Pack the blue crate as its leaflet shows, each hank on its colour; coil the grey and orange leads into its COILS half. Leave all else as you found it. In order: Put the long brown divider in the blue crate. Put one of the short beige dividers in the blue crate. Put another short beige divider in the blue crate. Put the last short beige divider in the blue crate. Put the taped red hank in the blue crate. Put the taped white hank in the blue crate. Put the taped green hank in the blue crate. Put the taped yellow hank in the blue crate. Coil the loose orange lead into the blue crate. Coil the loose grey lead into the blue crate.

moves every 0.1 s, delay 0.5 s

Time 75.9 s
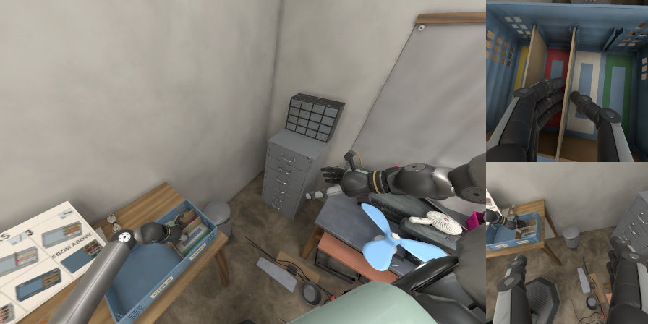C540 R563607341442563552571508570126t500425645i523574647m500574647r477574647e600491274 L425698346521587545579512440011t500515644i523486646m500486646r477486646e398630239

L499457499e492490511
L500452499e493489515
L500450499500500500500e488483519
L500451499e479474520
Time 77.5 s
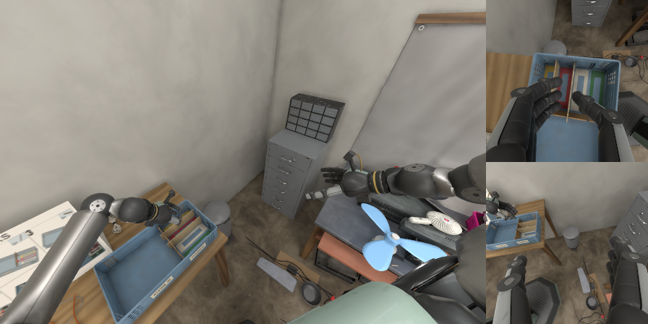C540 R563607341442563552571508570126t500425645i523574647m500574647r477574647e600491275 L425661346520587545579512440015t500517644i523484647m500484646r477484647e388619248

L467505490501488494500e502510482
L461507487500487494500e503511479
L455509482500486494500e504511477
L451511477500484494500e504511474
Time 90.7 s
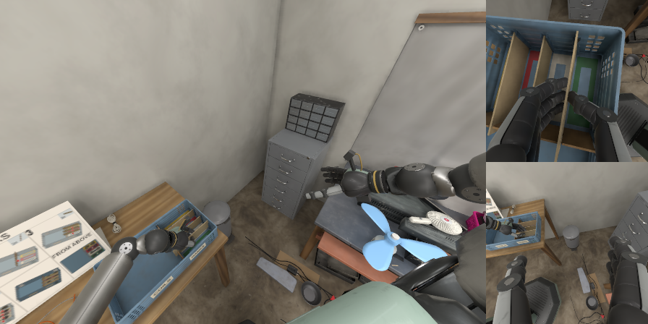C540 R563607341442563552571508570126t500425645i523574647m500574647r477574647e599491274 L436692336520587546581511443000t500508643i523494646m500493646r477493646e399634230

hold
Lt500485493i500511495m500511495r500510495
Lt500495498i500504499m500504499r500504499
Lt500501500i500499500m500499500r500499500
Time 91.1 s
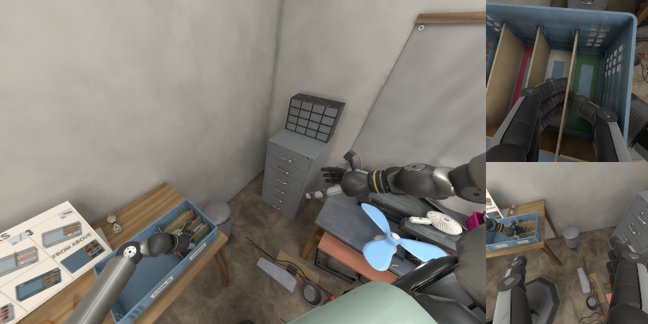C540 R563607341442563552571508570126t500425645i523574647m500574647r477574647e600491275 L437697336521586546581511443000t500508643i523494646m500493646r477493646e400634229

hold
Lt500501500m500499500r500499500
Li500499500m500499500r500499500
Lt500503500i500497500m500497500r500497500
Lt500506500i500492500m500493500r500494500
Lt500508501m500494500r500495500
L500499499t500508501
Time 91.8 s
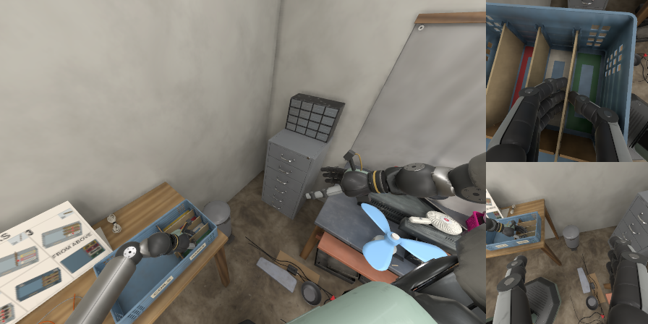C540 R563607341442563552571508570126t500425645i523574647m500574647r477574647e599491275 L436697336520586546581511443001t500510644i523493647m500492646r477491646e400634229

Lt500507501
Lt500506501
L500497499
L500488499
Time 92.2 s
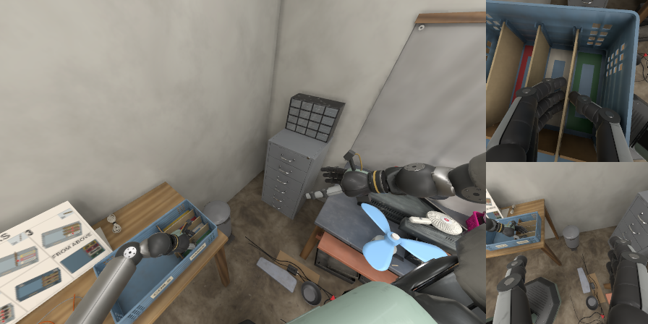C540 R563607341442563552571508570126t500425645i523574647m500574647r477574647e600491274 L436697336520587546581511443008t500513644i523488647m500488646r477487646e400634229

L500477499
L499468498t500499500
L499462499t500497500e496495511
L499457499t500496500e495493516
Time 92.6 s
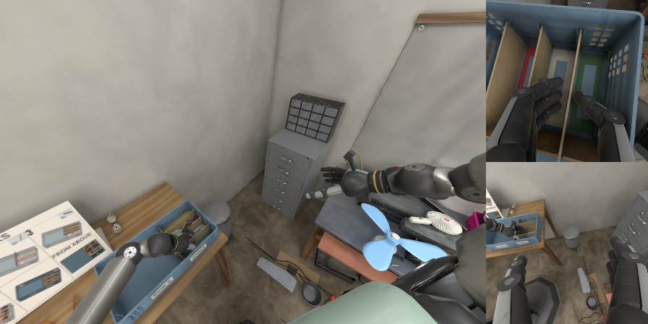C540 R563607341442563552571508570126t500425645i523574647m500574647r477574647e600491274 L436697336520586546581511443017t500520645i523484647m500485647r477485646e400634229

L499454500e493490521
L500452500500500500500e483481526
L499455499e473472527
L498472498t500499500e480478519
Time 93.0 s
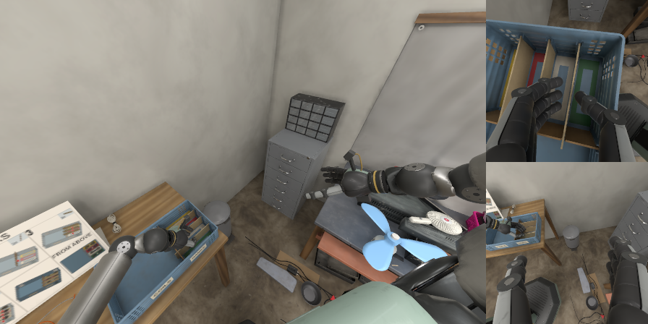C540 R563607341442563552571508570126t500425645i523574647m500574647r477574647e599491275 L437686335520586546581511443019t500521645i523484647m500485647r477485646e399634230

L499490498499500500500e493491509
Le499498503
hold
Lm500499500r500499501
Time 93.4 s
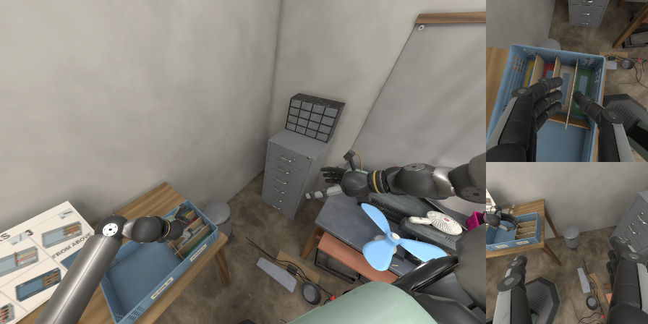C540 R563607341442563552571508570126t500425645i523574647m500574647r477574647e599491275 L437667336520586547581512443015t500518645i523484647m500485647r477485646e395629238

Lt500508503i500488503m500491503r500488503
Lt500523505i500461504m500473505r500460505
Lt500546503i500434495m500454502r500434495
Lt500551498i500429482m500451497r500429482
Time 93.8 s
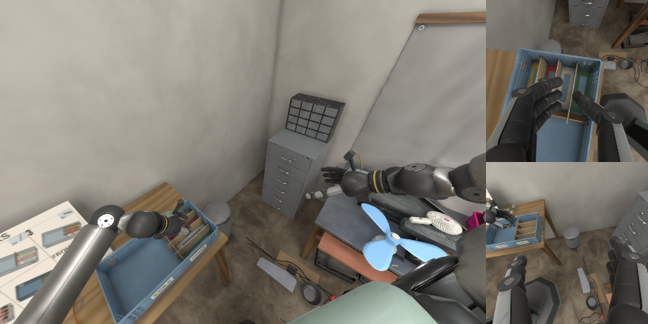C540 R563607341442563552571508570126t500425645i523574647m500574647r477574647e600491274 L437663335520587546581511443015t500517645i523484647m500485647r477485646e390624242

Lt500540495i500449479m500465495r500450479
Lt500522495
Lt500510496r500491493
Li500496496r500495496
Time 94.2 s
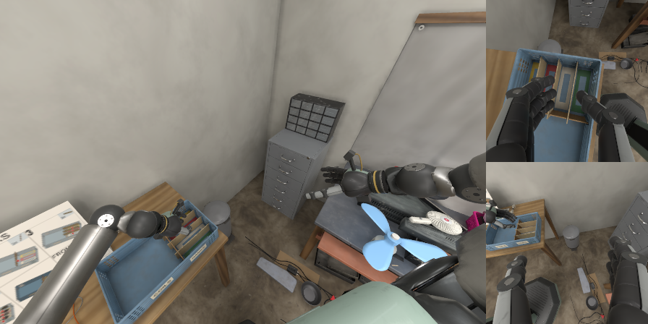C540 R563607341442563552571508570126t500425645i523574647m500574647r477574647e600491274 L437663335520587546581511443042t500529649i523462652m500469651r477462652e390623242

hold
Li500498498 B500506500
Li500496496r500498498 B500517500
Li500496496 B500530499
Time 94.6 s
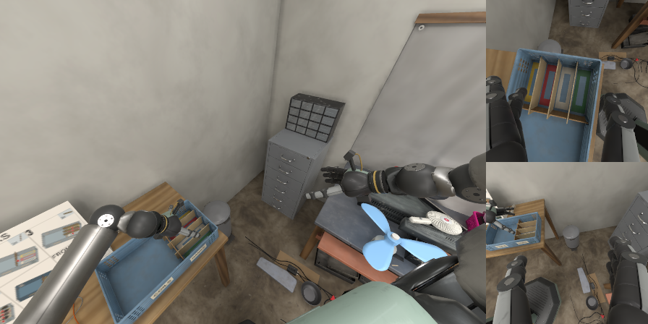C540 R563607341442563552571508570126t500425645i523574647m500574647r477574647e600491274 L437663335520587546581511443126t500572647i523400632m500427647r477401633e390623242

B500542499
B500551499
B499558499
B499562499
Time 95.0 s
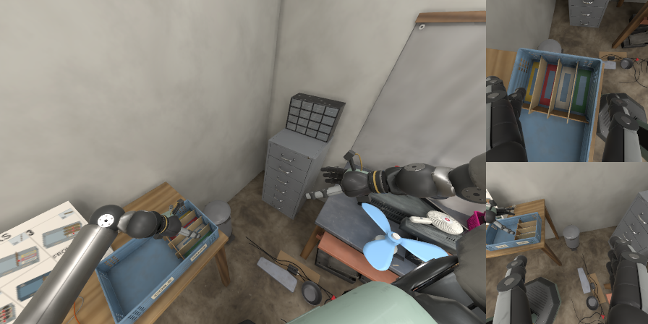C540 R563607340442563552571508570126t500425645i523574647m500574647r477574647e599491274 L436662335520587546581512443126t500575645i523401632m500426647r477399631e389623242

B500565499
B500564499
B500560499
B500554499
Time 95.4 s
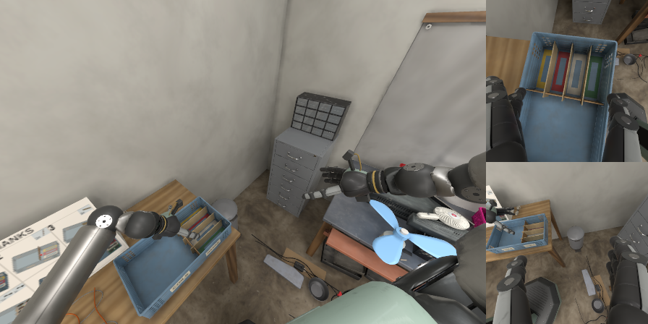C540 R562607340442563552571507570126t500425645i523574647m500574647r477574647e601490275 L436663335520587546581511443126t500575645i523401632m500426647r477399631e392623243

B500549499
B500539499
B500527499
B500513500
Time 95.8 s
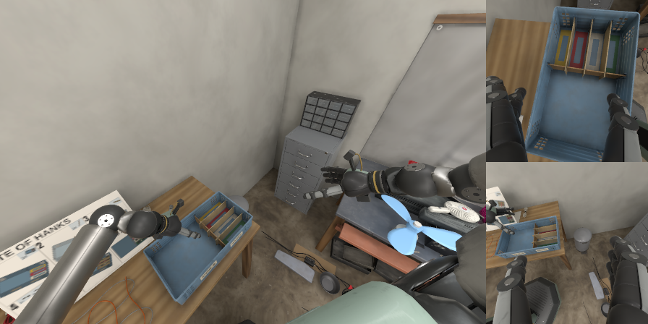C540 R563607341442563552571507570126t500425645i523574647m500574647r477574647e603491276 L437663336520587546581511443126t500575645i523401632m500426647r477399631e393624243

hold
hold
hold
hold
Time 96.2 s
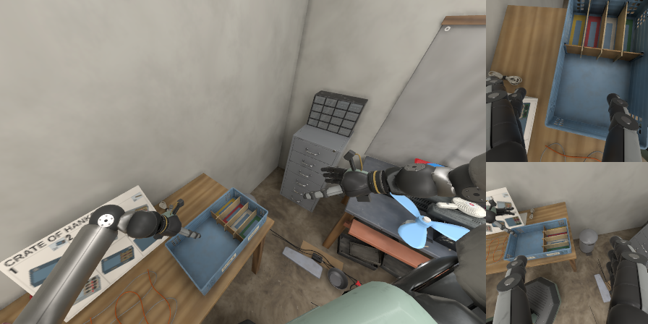C540 R563606341443563552571507570126t500425645i523574647m500574647r477574647e603491276 L437663336521586546581511443126t500575645i523401632m500426647r477399631e393624243

hold
hold
hold
hold
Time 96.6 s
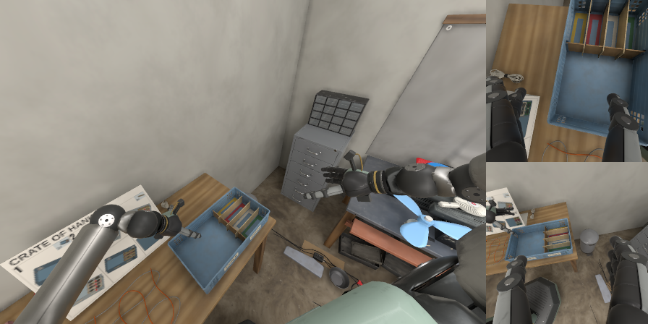C540 R563607341442563552571508570126t500425645i523574647m500574647r477574647e599491274 L437662335520587546581511443126t500575645i523401632m500426647r477399631e389624242

hold
L482476494504498496500t500496500i500496497m500503500r500498498e472481489
L464453489507495493500t500493500m500507500e446459476
L458445487509494491500t500490500m500510500e448456469
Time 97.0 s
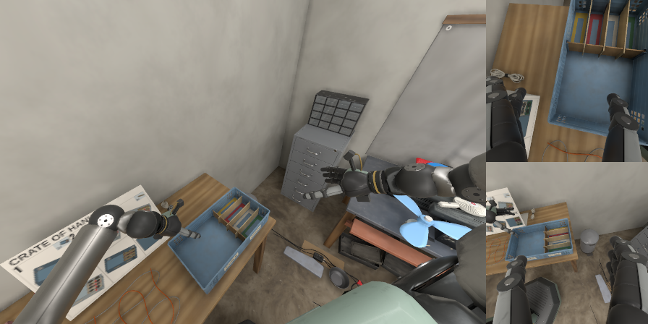C540 R563607341442563552571507570126t500425645i523574647m500574647r477574647e600491275 L437663335520587546581511443126t500575645i523401632m500426647r477399631e390624242

L462447487509495490500t500489500m500510499e463467466
L463451487508495490500t500490500m500510499
L462455488508495490500t500492500m500510500
L460461487509495490500t500494500m500510500e487485454
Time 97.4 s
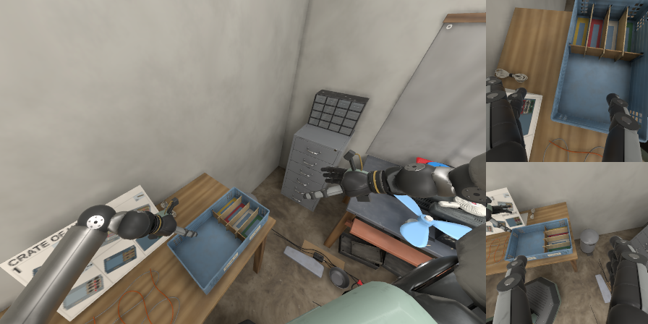C540 R563607340442563552571508570126t500425645i523574647m500574647r477574647e599491274 L431656334522584550583511445126t500573645i523400631m500428647r477399631e385621240

L457466484509494491500t500494500m500511500e491485453
L453472481506492495500t500494500m500511500
L451476480502489498500t500493499m500511500
L449482479500488499500t500492499m500512500
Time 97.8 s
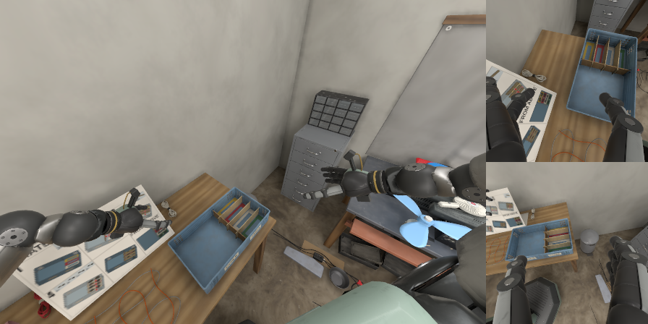C540 R563606341442563552571507570126t500425645i523574647m500574647r477574647e600491275 L415633330528574562589505454102t500561645i523397629m500441647r477400631e368605226

L448488479500488500500t500491500m500512500e499483467
L445492477500488500500t500491500m500512500e505496470
L444496475500488500500t500491500m500505500
L443499474500487500500t500491500m500505500
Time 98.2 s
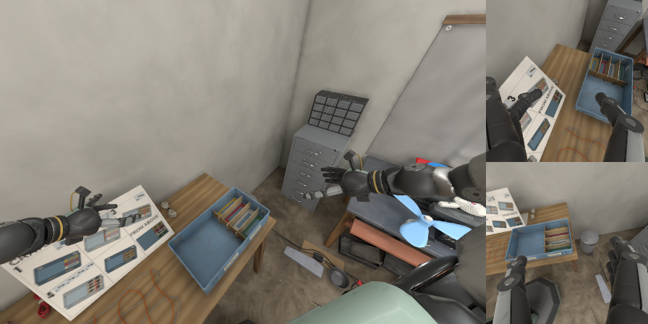C540 R563607341442563552571508570126t500425645i523574647m500574647r477574647e600491275 L396619324527564571593500464083t500555645i523397629m500454647r477400631e362597206

L442501474500487500500t500491500m500504500
L443502475500487500500t500490500
L445504475499487500500t500493500m500501500
L449509476499488501500t500494499i500502502m500511497r500499499
